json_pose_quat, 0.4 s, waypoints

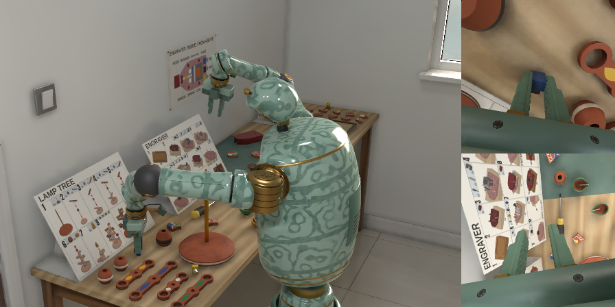R 456 -334 379, 20 -17 -97, -98 1 -20, 29. L 554 129 26, -1 1 -100, -30 95 1, 17. Base. Camera -324 1668 1079, 31 -87 -38, -94 -34 1
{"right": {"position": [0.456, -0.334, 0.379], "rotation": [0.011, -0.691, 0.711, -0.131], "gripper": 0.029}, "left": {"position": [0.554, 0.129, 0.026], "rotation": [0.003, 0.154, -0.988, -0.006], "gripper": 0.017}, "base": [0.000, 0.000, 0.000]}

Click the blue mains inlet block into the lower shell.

{"left": {"position": [0.554, 0.129, 0.056], "rotation": [0.002, 0.154, -0.988, -0.006], "gripper": 0.010}}
